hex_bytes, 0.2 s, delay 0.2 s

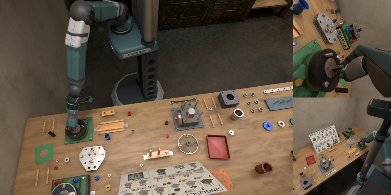R -424 932 336, -43 89 -13, 10 -9 -99, 0, tips 15 39 124, 17 53 125, 6 45 62. Base. Camera 1014, -1 87 49, 100 1 0

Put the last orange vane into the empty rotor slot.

80D805819800800800FFF800800800800800800800800800800800800
